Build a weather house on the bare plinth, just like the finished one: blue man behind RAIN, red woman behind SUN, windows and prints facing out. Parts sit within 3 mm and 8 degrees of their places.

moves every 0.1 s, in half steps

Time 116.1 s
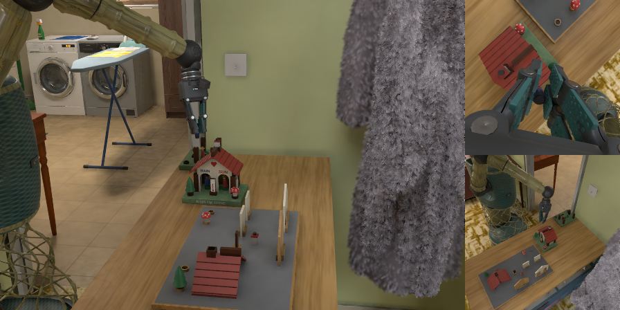C519 R471612635511595469407499464014e373505591

R502502608502488500500e534524530
R504500604502488500500e528522537
R504500606500488500500
R503500610500488500500
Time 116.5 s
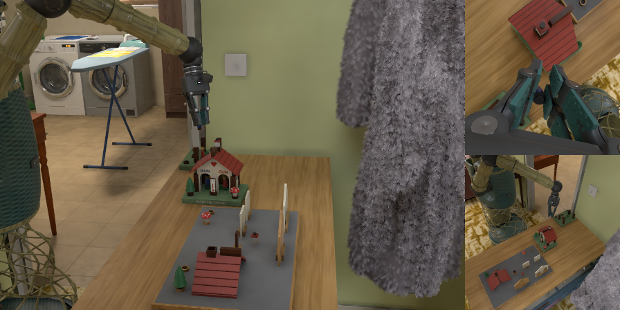C519 R472612659513595471410499456014e379510601

R503500610500488500500
R504500606502488500500
R504500606502488498500e533536543
R502500608502488498500e539542540
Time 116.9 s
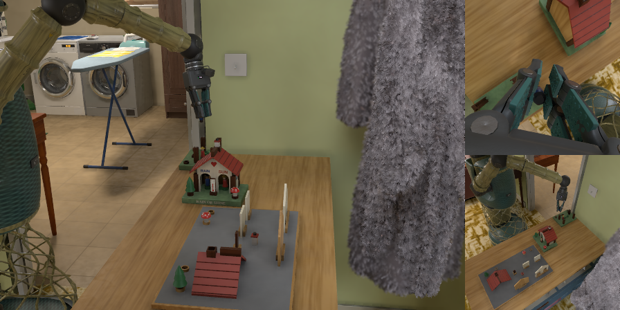C519 R472612683516595472415499448014e385516614

R504504606500488500500e543550539
R504516604500490500500e540554550
R503536598502490500500e540558550
R503562582502490500500e543564541
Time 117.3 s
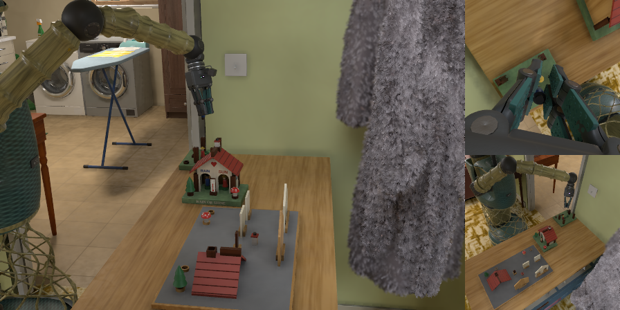C519 R473618705518595474419499441014e393528625

R503582564500490498500e537560538
R503596544500492498500e528550535
R501598528502492500500e534552516
R500590514502492500500e540554495
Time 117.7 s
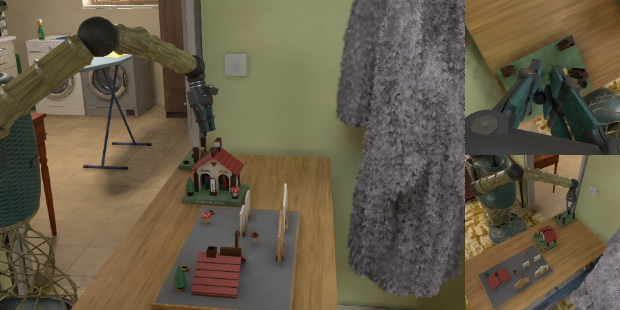C519 R473638714519595475423498436014e401541632

R502578504e532546494
R500558502
R498542502500498500500
R498522500
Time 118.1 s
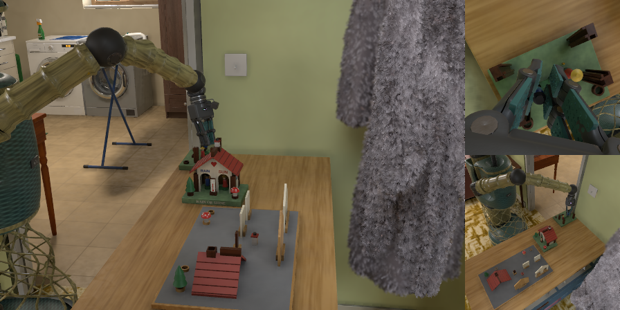C519 R473650714520595475424499435014e406548632

R500508498
hold
hold
hold
hold
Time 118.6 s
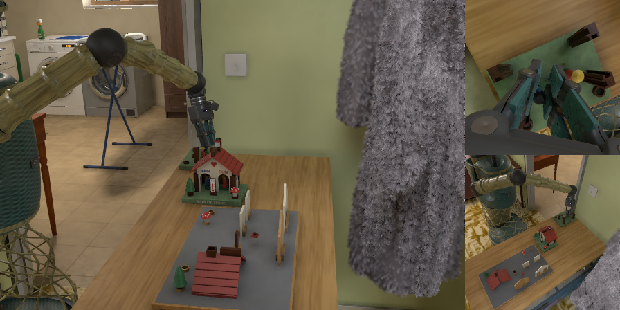C519 R473650714520595475424499435014e406548632

R500502500500502498500
R500506500
R500510500
R500510500
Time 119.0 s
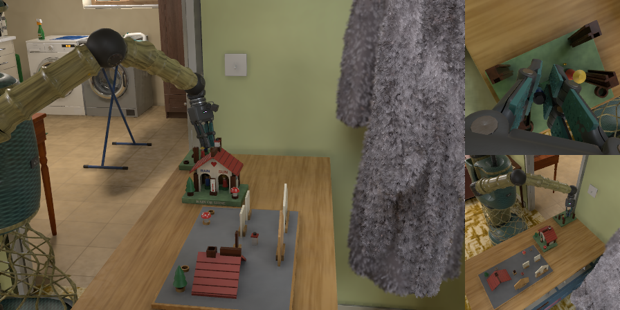C519 R473652714521595475424500435014e406549632

R500508500
R500506500
R500508498
hold
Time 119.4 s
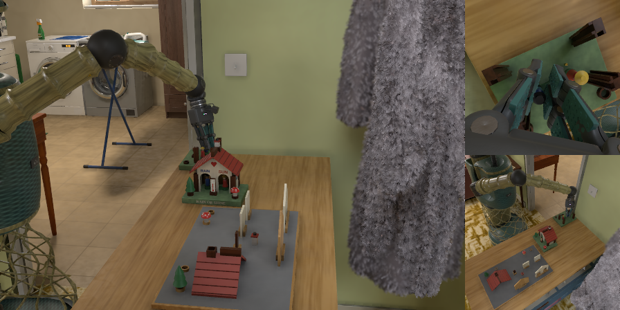C519 R473653714521595475424500435014e407550632

hold
hold
R500500500500500500511
hold
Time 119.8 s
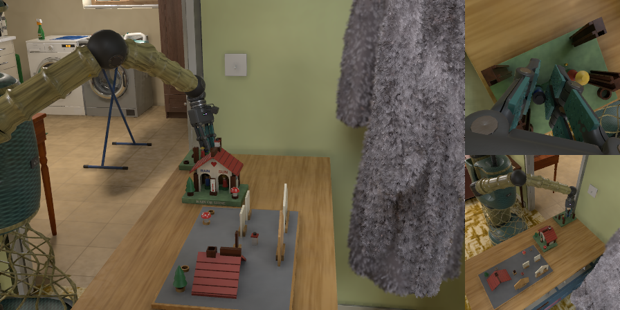C519 R473653714521595475424500435025e407550632

hold
hold
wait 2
R500476500
R500450500
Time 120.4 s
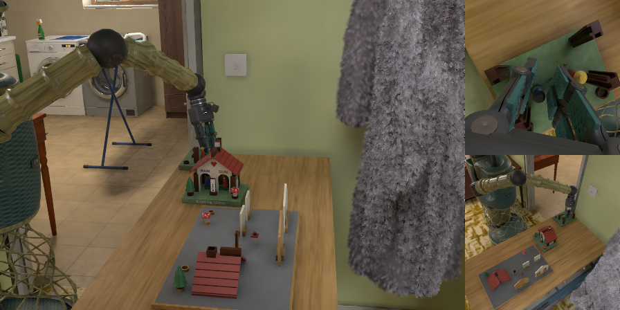C519 R474650714521595475424500435025e406549632

R498424498500498500500
R498410498498496500511
R501398492498496498500
R500398486496494496500
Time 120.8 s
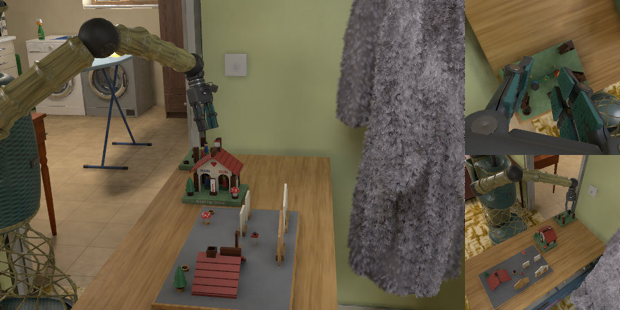C519 R474630713522594475426500433036e402541629

R503398471496492496500
R505404455496492496500
R507420435496492496500
R509440416495490494500
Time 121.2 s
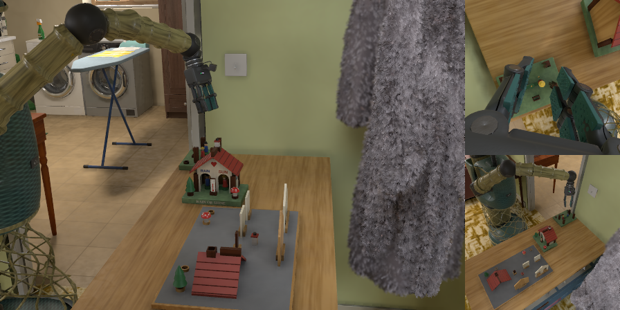C519 R475611701527593474430500428036e397530620

R513464404495490494500
R512486398496490496500
R512496396494490497500
R512498394493490495500
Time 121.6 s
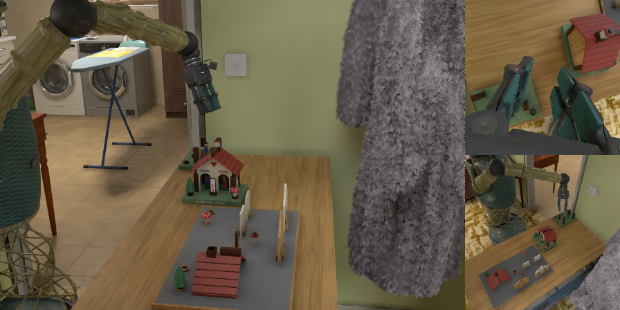C519 R478608679533590473436500423036e394523601

R512498394495490494500
R512500394495490494500e479478420
R514500394495490494500
R512498396495488493500
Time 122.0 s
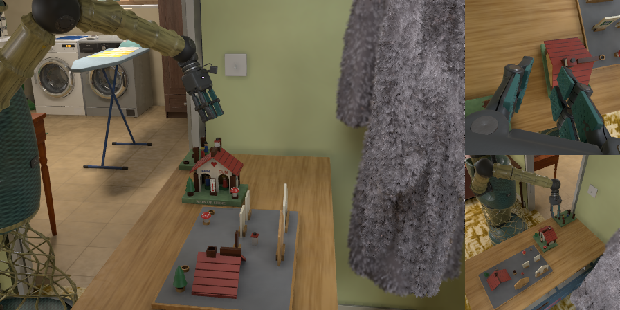C519 R481608656539588473443500418036e389518583

R512500394495488493500
R512498392493488495500
R512498394495488494500
R512500396495490493500
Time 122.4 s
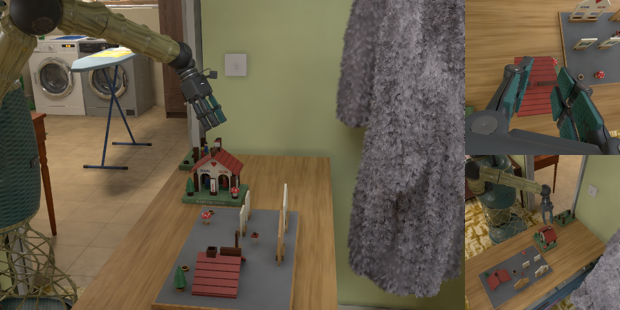C519 R483608632546585474451500413036e383517564

R512500394495490493500
R512498394495488493500
R512498394495488493500
R512498394495488493500
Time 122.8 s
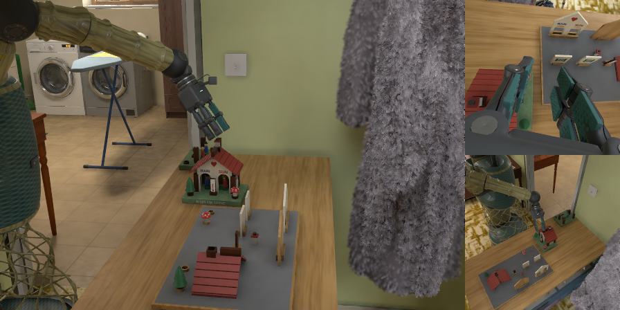C519 R486608609553581476459500409036e376518545

R514500396497488492500
R512500396497490492500
R512500394497490492500
R512498396497488492500
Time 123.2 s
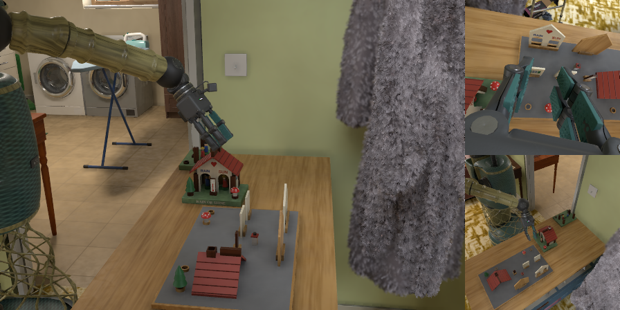C519 R489608586560578480467500406036e368523527

R512498394497490492500
R512500392497490494500
R512498396497490494500
R512500396497490492500
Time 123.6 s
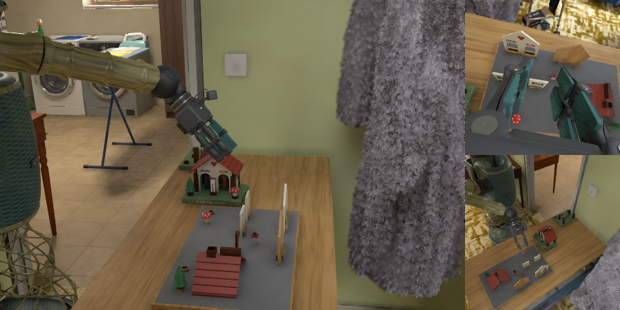C519 R492607563565574483475500403036e359531510

R512510396497490492500
R511524400497490492500
R510548414499492494500
R508570429499492494500
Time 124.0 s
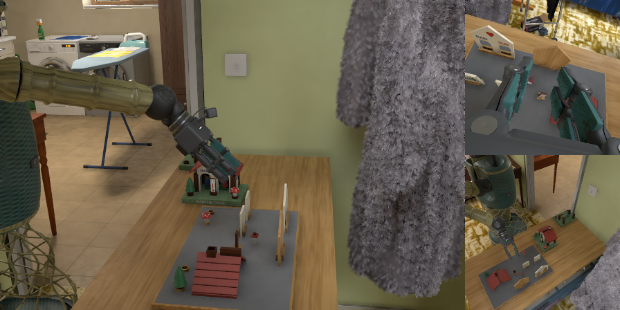C519 R494615542569571488482500402036e352542496

R506586451497492494500
R504592467497492494500
R502586484499494494500
R499576494500496496500
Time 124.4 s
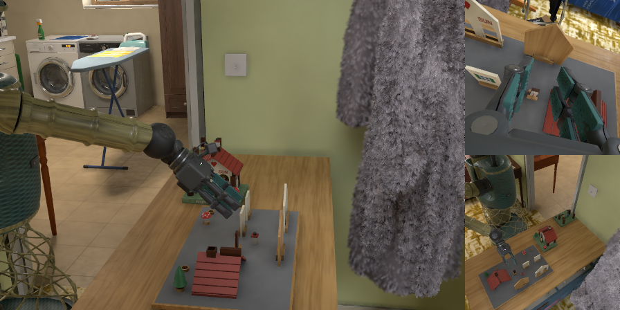C519 R495634536573568491487500401036e352553489

R498558498
R500538502
R500518502
hold
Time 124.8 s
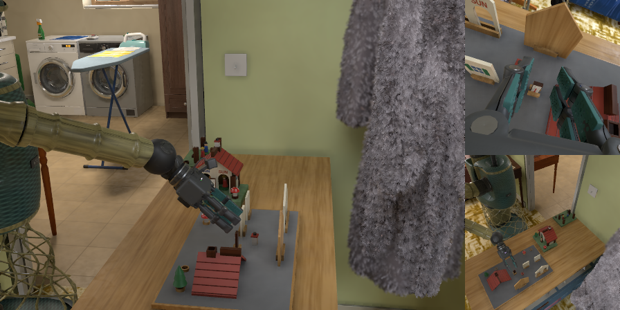C519 R495642536573568491488500401036e355557488

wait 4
R500498502
hold
hold
hold
R498518502
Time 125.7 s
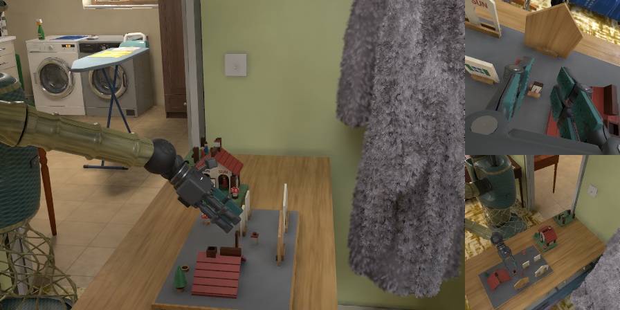C519 R495642536573568491488500401036e355557488

R498540504500502500500
R500552502
R500552502
R498542500
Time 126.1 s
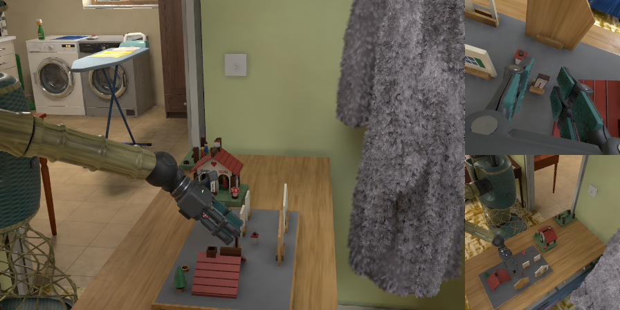C519 R495652536573568490487500401036e358562488

R498530500
R498514502
R498504502
hold
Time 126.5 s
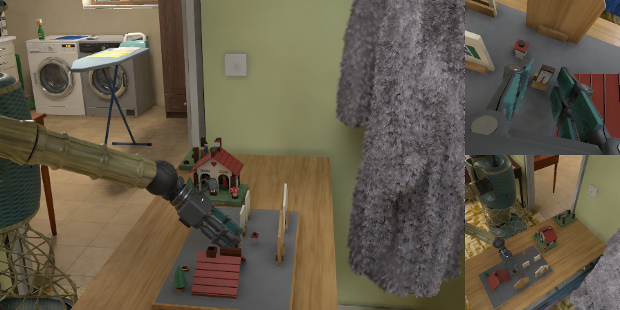C519 R495656536573568490487500401036e359564487

R500498502500500500473
hold
hold
hold
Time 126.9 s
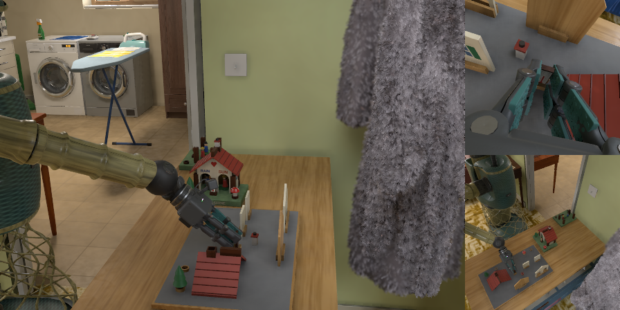C519 R495656536573568490487500401015e359564487

R500496500
R500484500
R498470500
R498460502
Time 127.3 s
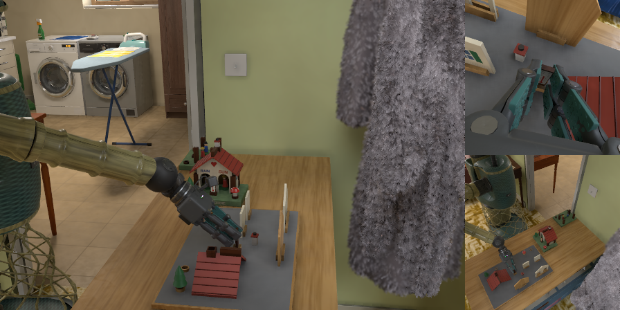C519 R495653536573568491487500401015e358562487

R500458502
R500472502
hold
hold
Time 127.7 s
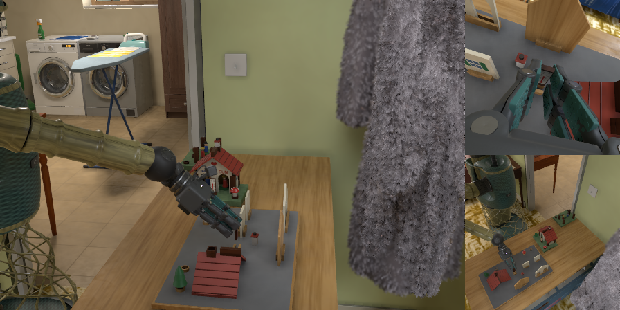C519 R495647536573568490487500401015e356559488

hold
R500476502
R498448502
R497422506
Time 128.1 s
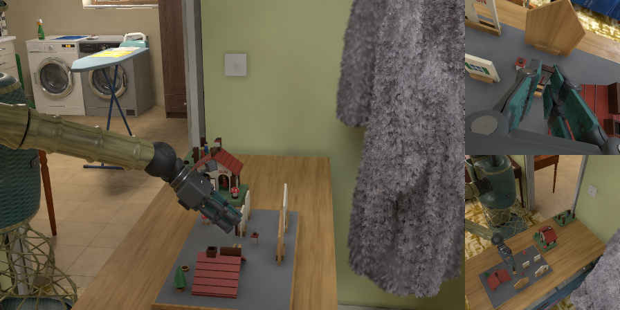C519 R495642536573568491487500401015e355557488

R497406512
R498396520
R495394527
R491398541500502500500
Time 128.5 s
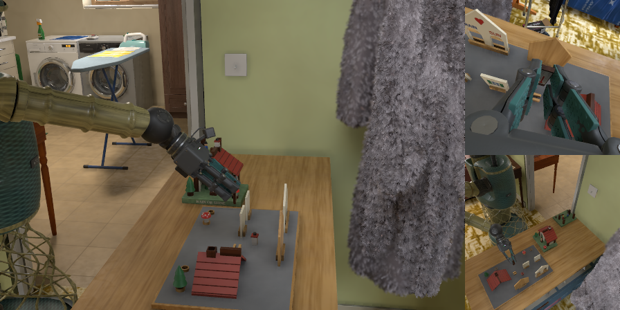C519 R494621540573568490487500401015e350548492

R487410558
R483434578
R481456595
R478480605
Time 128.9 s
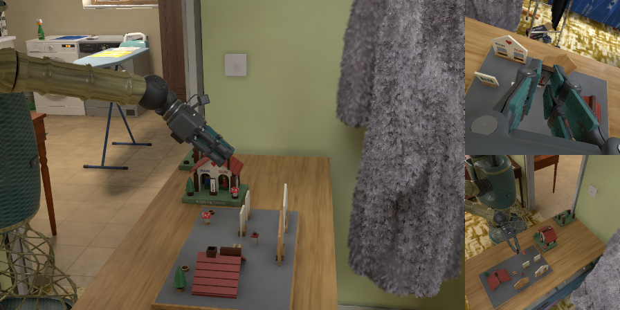C519 R491606556573568490486500401015e350537499

R478492609
R476498609
R476500607
R476500607
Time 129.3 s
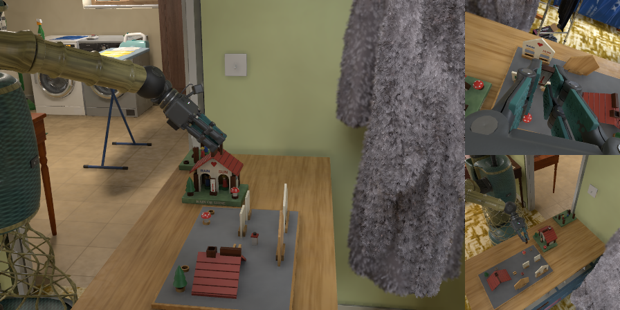C519 R486605579573568489486500401015e356529511

R476500609
R476500609
R476500609
R476498609500500500500
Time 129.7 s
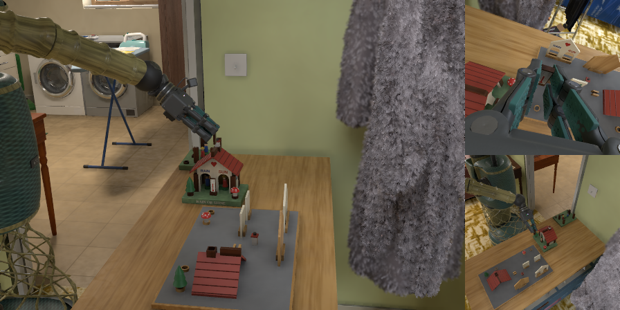C519 R480605603573568489486500401015e363521525

R476498607
R476500607
R476500607
R476500607
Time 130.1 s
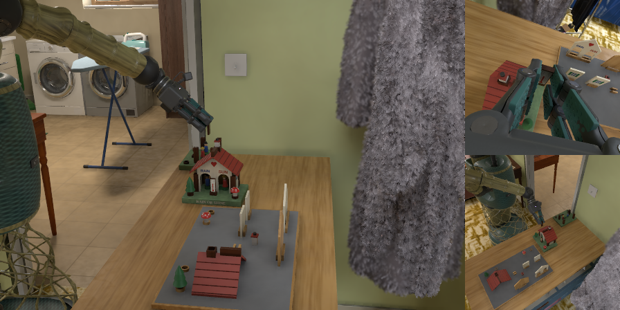C519 R475605626573568489485499401015e370515543

R476498609
R476498607
R476500607
R474500608
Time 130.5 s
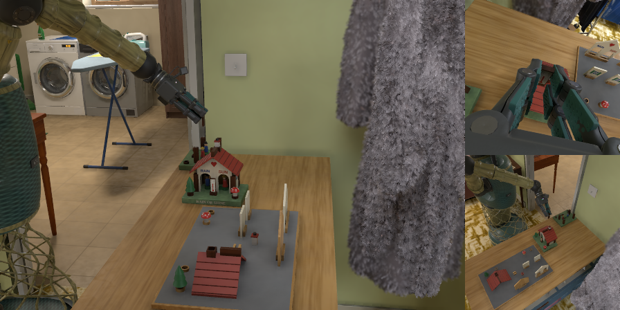C519 R470605649573568489485499401015e375511562

R476500607500502500500
R476500609
R476500607
R476498607
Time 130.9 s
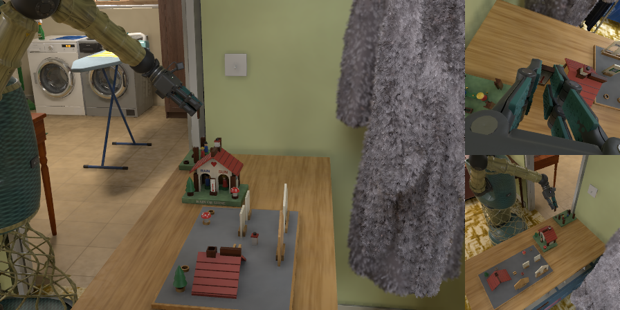C519 R465605673572568488484499401015e378509583

R476498607
R476506607
R476516603
R478540593
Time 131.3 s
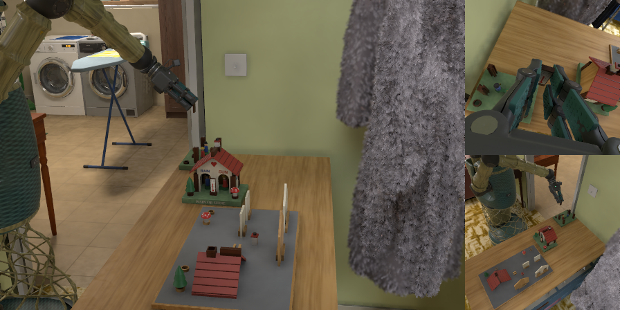C519 R459606696573568488484499401015e380511603

R483564578
R489586560
R491598543
R493604527
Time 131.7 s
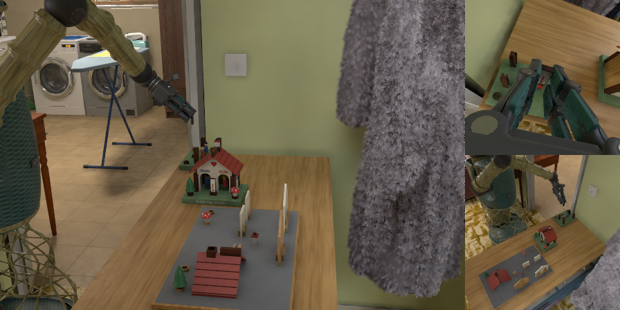C519 R456624710573567488484499401015e386519620

R496604517
R497592510
R498578504
R498560502e531538510
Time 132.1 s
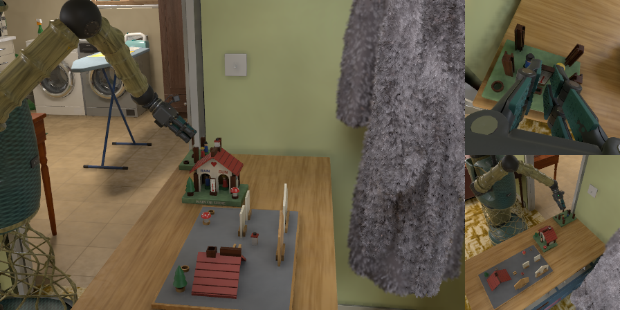C519 R456644713573567488485499401015e392528629

R500542498e539542491
R500522498e529528487
hold
R498498500
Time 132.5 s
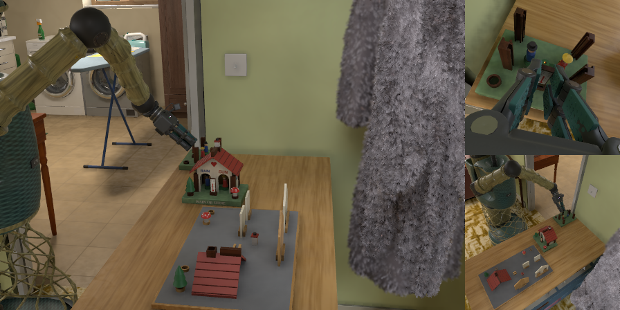C519 R456650712573568488485499401015e397533628

hold
hold
R500500500
R500500500
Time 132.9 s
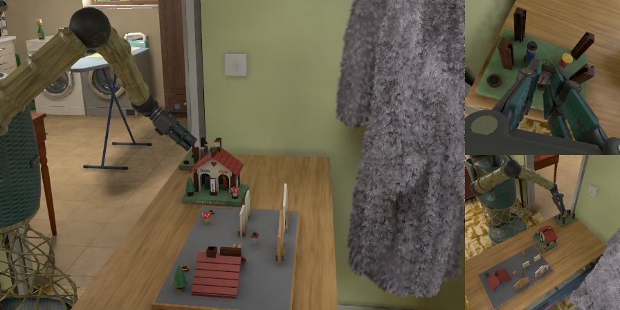C519 R456650712573568488485499401015e397534628

hold
hold
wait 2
R500504498500502500500
R500508496
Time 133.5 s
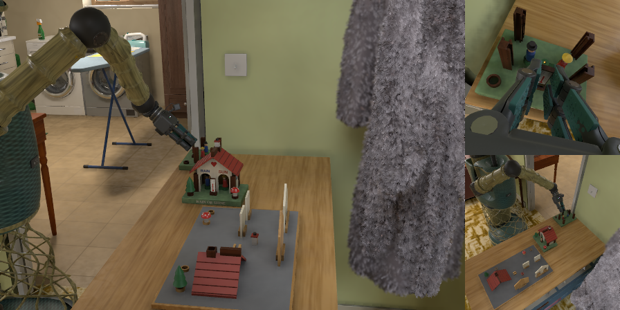C519 R456650712573568488484499401015e397534628

R500508498
R500508500500500502500
R500508500
R500508500
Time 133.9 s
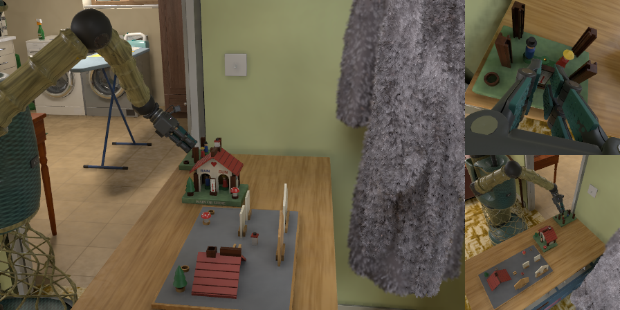C519 R456652712572568488484499401015e398535628

R500500500
hold
hold
hold
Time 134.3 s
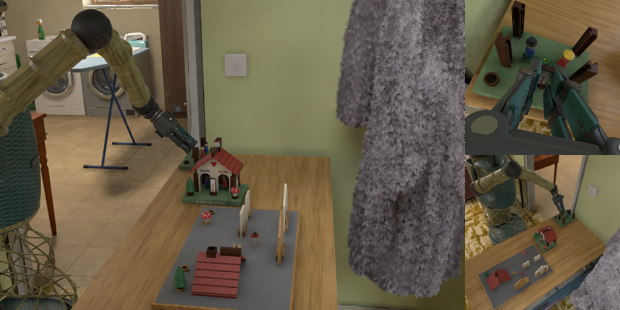C519 R456652712572568488484499401015e398535628

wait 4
R500500500
R500502500
hold
R498502500
hold
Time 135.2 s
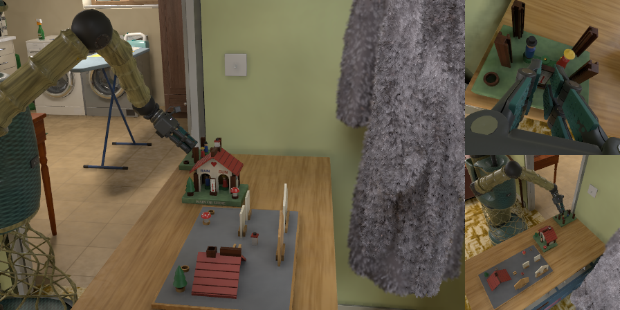C519 R456652712572568488484499401015e398535628

R498502500
R498502498
hold
R500500498
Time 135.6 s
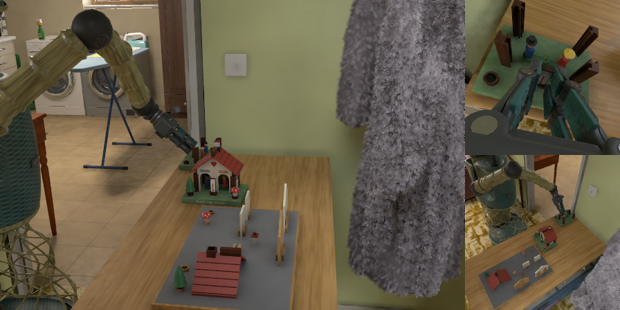C519 R456653712572568488484500401015e398535628

hold
R502502500
hold
R500500500
R498498500
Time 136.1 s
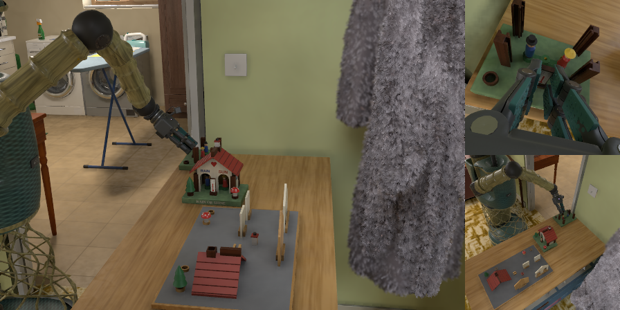C519 R456653712572568488484499401015e399535628

hold
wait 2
R500502500
R500504500
R500506500
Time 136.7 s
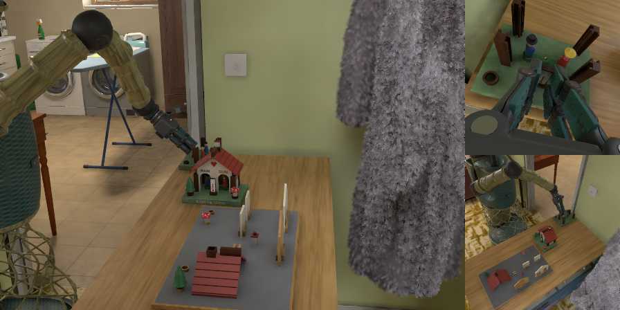C519 R456653712572568488484499401015e399536628

R500506500
R500504500
R500502500
hold
hold
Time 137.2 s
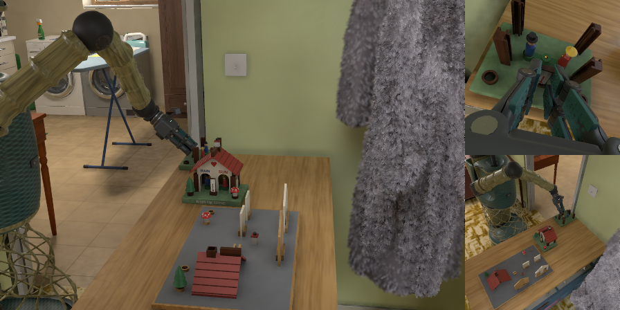C519 R456654712572568488484499401015e399536629

R500502500500500500510
hold
hold
hold
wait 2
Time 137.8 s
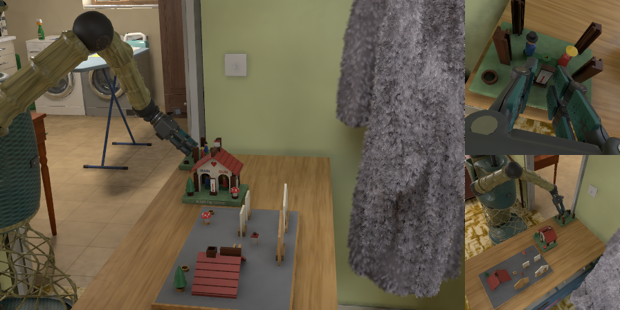C519 R456654712572568488484499401025e399536629

R500476500
R500450500
R498424498
R497412494500500500527
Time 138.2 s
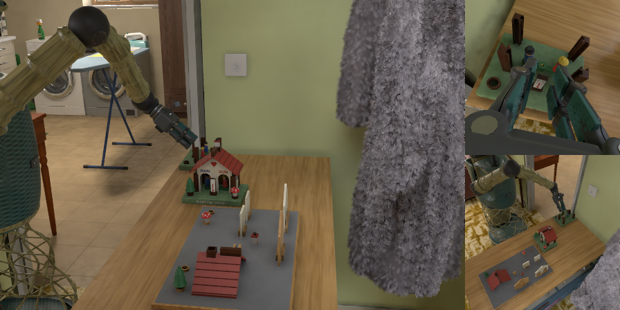C519 R456645712572568488484499401025e396531625

R501406478496500502500
R503412455493498505500
R504432427493498507500
R503456407493500507500
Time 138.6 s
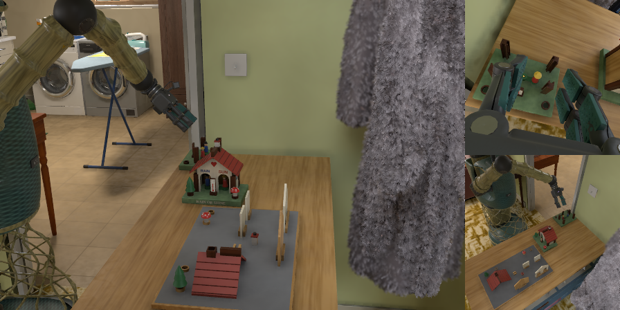C519 R456627703570570486485495401052e391522611

R504478397493500507500
R506492395493498507500
R506500393493498507500
R504502393493500509500
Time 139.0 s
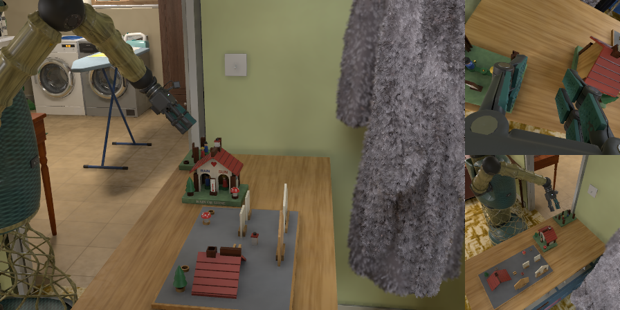C519 R457624680567572483487489401052e389518591

R504502393495500509500
R506500393495498509500
R506500393497498506500
R504500393497498506500
